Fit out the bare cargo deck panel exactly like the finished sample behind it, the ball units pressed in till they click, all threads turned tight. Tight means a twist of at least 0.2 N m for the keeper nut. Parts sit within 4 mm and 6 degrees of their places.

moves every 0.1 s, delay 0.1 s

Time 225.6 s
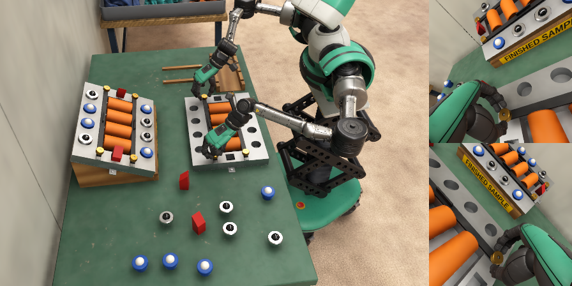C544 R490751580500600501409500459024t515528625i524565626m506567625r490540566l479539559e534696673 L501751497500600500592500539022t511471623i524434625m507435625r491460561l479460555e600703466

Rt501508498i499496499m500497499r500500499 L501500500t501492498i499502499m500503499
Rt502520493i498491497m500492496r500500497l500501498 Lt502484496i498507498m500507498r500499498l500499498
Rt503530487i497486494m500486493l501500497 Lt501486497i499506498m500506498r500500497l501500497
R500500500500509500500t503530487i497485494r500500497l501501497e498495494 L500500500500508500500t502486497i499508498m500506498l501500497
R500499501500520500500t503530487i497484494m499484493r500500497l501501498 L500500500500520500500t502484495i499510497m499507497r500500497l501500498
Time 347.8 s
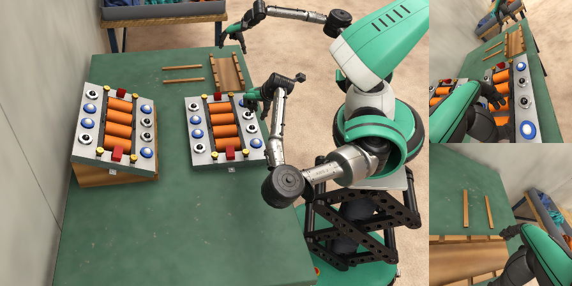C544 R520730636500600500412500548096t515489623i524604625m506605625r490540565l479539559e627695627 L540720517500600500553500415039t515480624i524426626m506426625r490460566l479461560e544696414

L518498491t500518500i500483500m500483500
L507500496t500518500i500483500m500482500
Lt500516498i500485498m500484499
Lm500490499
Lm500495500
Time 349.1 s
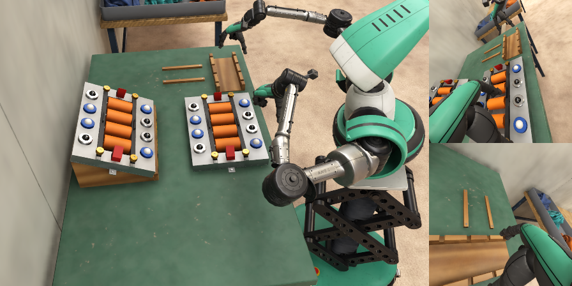C544 R521729636500600500412500548096t515488623i524606624m507606625r490540565l479539559e627695627 L547717514500600500553500415096t515512623i524399626m507393625r490460566l479461560e544694413

hold
hold
hold
hold
hold
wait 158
done
